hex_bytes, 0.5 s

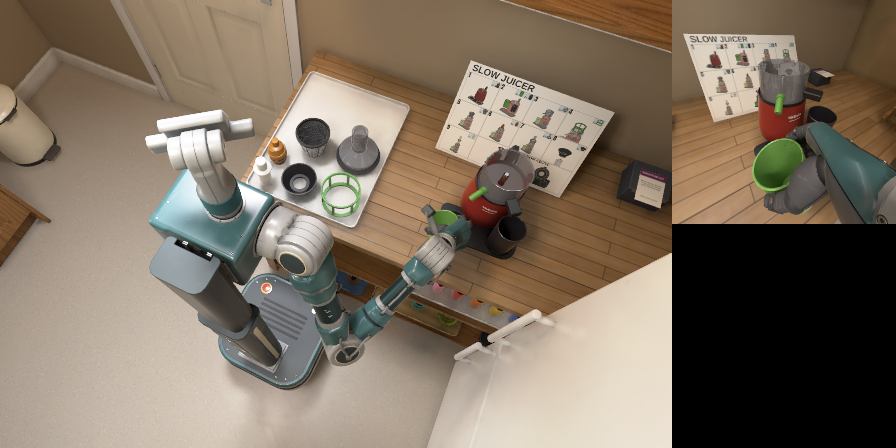R 294 1204 503, -16 85 50, 95 0 31, 74, tips 15 4 125, 21 93 126, 4 94 125, -12 91 122, -28 91 109. Base. Camera 2151, 0 92 39, 100 0 0

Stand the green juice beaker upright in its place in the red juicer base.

79F8C0850550A4CB0A62A800800800800800800800800800800800800800800800800800800
